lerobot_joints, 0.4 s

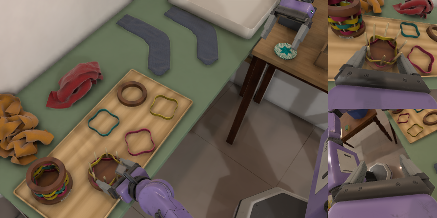R joints 145 81 75 110 115 102 -50, 384 -236 1091, 12 75 -65, 90 -36 -25, 94. L joints 121 55 48 94 68 24 32, 699 284 852, 80 -24 -55, -29 -96 0, 85. Torso joints 561. Camera 419 622 1796, 21 -54 -82, -91 -41 4
{"right_j1.pos": 145.0, "right_j2.pos": 80.6, "right_j3.pos": 74.8, "right_j4.pos": 109.7, "right_j5.pos": 115.3, "right_j6.pos": 102.3, "right_j7.pos": -50.1, "right_grip.pos": 100, "left_j1.pos": 120.7, "left_j2.pos": 55.2, "left_j3.pos": 48.0, "left_j4.pos": 93.9, "left_j5.pos": 67.5, "left_j6.pos": 23.9, "left_j7.pos": 32.4, "left_grip.pos": 90, "t1.pos": 560.6}

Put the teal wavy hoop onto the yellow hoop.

{"right_j1.pos": 145.0, "right_j2.pos": 80.7, "right_j3.pos": 74.8, "right_j4.pos": 109.8, "right_j5.pos": 115.3, "right_j6.pos": 102.3, "right_j7.pos": -50.0, "right_grip.pos": 100, "left_j1.pos": 122.1, "left_j2.pos": 56.8, "left_j3.pos": 47.7, "left_j4.pos": 95.9, "left_j5.pos": 66.7, "left_j6.pos": 24.8, "left_j7.pos": 32.4, "left_grip.pos": 100, "t1.pos": 560.6}
